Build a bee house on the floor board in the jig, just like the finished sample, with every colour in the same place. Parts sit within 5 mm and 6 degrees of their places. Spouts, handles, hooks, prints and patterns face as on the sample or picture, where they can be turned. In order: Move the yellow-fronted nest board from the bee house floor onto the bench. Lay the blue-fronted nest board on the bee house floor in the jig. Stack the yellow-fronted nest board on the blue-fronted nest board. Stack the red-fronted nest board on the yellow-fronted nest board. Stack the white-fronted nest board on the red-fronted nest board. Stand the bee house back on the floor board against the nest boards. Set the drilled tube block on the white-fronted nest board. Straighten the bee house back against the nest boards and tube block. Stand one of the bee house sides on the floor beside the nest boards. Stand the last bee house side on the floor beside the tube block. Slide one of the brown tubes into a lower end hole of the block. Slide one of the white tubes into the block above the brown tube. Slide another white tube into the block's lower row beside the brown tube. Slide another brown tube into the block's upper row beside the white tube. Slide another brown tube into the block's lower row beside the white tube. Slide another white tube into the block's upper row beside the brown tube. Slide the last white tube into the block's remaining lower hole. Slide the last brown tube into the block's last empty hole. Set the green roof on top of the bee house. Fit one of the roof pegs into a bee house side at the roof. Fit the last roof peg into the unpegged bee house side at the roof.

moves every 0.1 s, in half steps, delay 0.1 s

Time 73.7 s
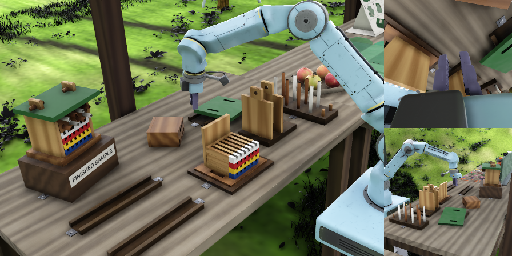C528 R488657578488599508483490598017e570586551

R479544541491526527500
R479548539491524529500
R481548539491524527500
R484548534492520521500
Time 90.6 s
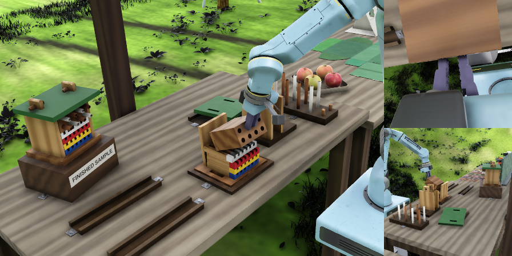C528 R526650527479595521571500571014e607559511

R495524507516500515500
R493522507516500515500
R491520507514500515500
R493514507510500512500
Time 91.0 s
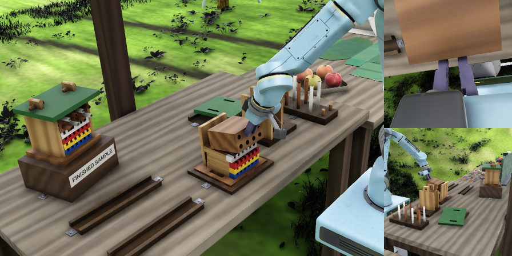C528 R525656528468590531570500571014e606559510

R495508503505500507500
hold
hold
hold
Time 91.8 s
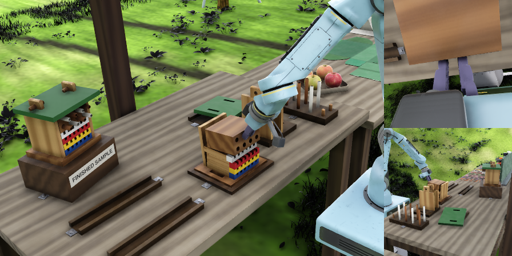C528 R523658530463585537570500571014e604560510

R495508507503500507500
R493508507505500505500
R493508507505500505500
R493510507503500507500
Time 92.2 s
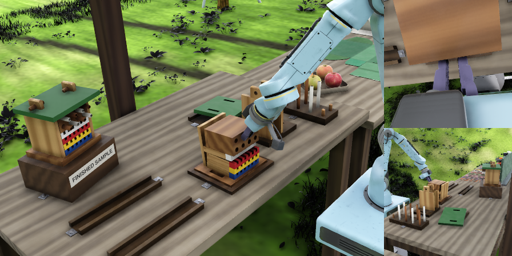C528 R522659530460583540570500571014e602560510

R495510505503500505500
R500504500502500502500
hold
hold
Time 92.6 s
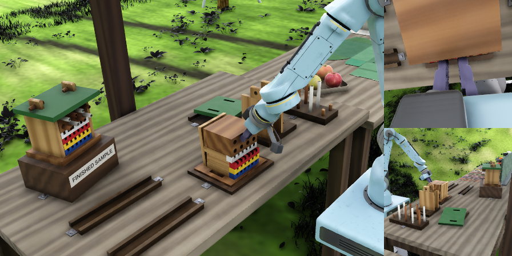C528 R522661531457580541570501571014e601561509

hold
R498500500500500500510
R498500500500500500503
R498500500
hold
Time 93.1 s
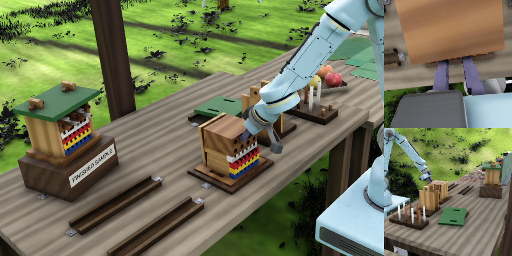C528 R522661531458580542570500571017e600561509

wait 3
R500500498
R503498496
R508490489498500500500
R513480486496500497483
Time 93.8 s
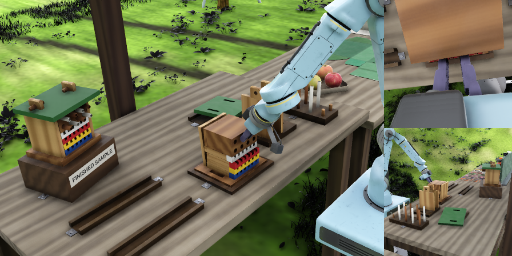C528 R522660530458581541570501571017e601561509

R503468492493500493500
R491460503490500488500
R484458511486500485500
R472464524483500483500
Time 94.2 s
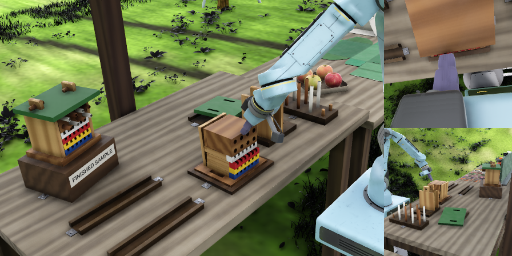C528 R522653530463586536571500571000e606559509

R460472534481498481500
R449480548479498478500
R443488563477498478500
R437500574476500476500
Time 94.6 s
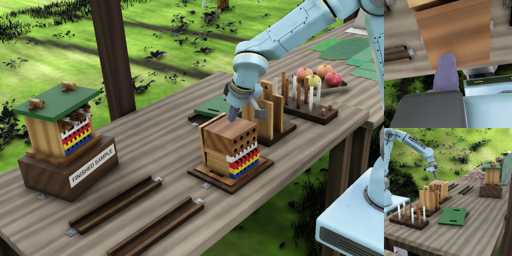C528 R513647538477595523571500571000e600561514

R438512577474500475500e407546580
R445522572475498478500
R457530562481498481500
R471534540488500486500
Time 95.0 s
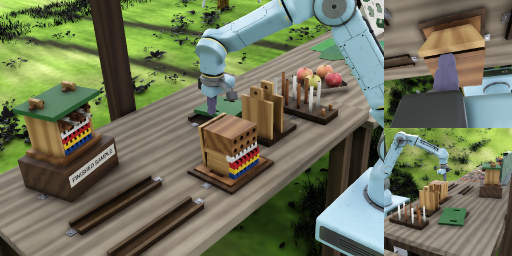C528 R501650555494600504570501571000e580571530

R484536522493500493500
R494532509
R497522504
R500512500
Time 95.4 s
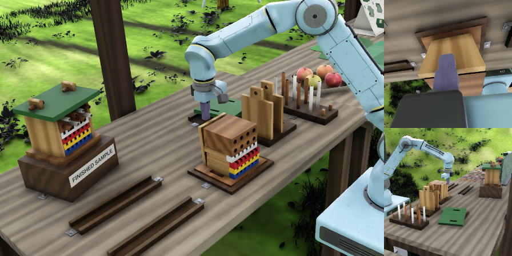C528 R498657559500600500570500571000e572578537

hold
hold
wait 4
R498500500
hold
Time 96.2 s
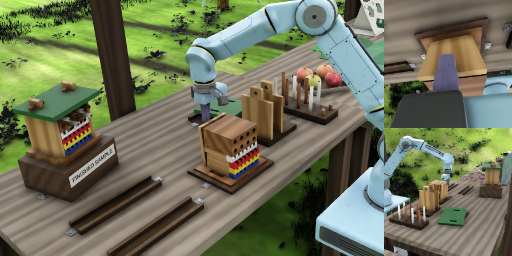C528 R498658559499600500570500571000e571578537

hold
hold
R502500498
R505502495
R510502491
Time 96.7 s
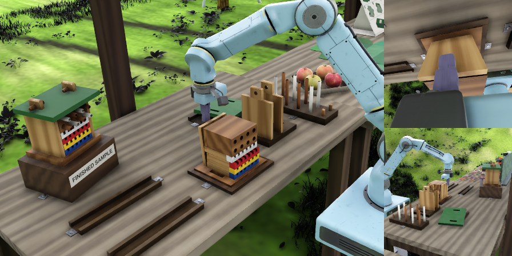C528 R498658559499600500570500571000e571578537

R510502490
R510502490
R510502490
R508500491
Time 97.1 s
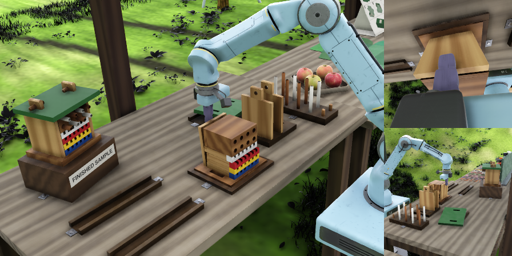C528 R500659556499600500570500571000e573576535

R507498493
R507500493
R507500493
R505500493500500498500
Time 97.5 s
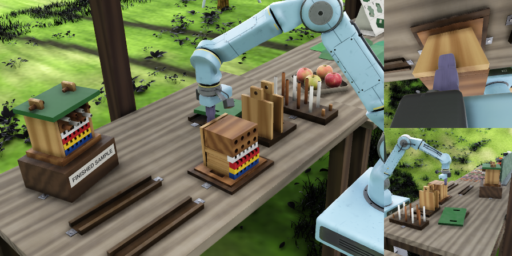C528 R501659555499600500570500571000e574575535

hold
R502500498
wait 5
R502500498
hold
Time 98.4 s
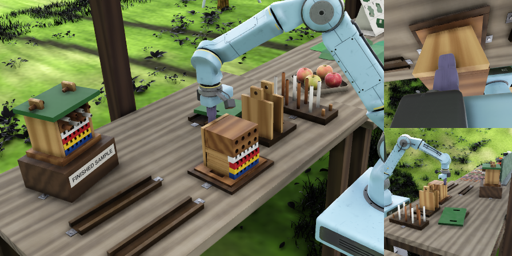C528 R502659554500600500570500571000e575575534

R503500496
hold
R498498500
R495496503
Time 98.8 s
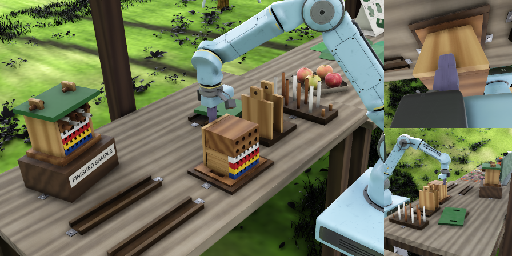C528 R502659554500600500570500571000e575575534

R495492507
R495486507
R498478502
R503476496
